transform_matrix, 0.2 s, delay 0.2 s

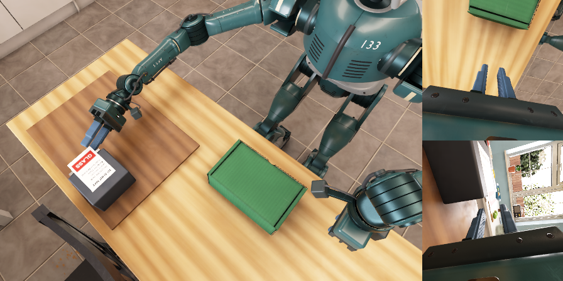R 774 -371 88, 96 24 -14, 14 4 99, 30. L 551 237 157, 0 -1 -100, -100 -2 0, 20. Base. Camera 786 123 741, -32 -33 -89, -66 75 -4
right matrix: -0.240 0.137 0.961 0.774 0.971 0.044 0.236 -0.371 -0.010 0.990 -0.144 0.088; gripper: 0.030
left matrix: 0.016 -1.000 -0.002 0.551 -1.000 -0.016 -0.010 0.237 0.010 0.002 -1.000 0.157; gripper: 0.020
base: 0.000 0.000 0.000

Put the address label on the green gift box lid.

right matrix: -0.241 0.131 0.962 0.785 0.971 0.042 0.237 -0.368 -0.009 0.991 -0.137 0.086
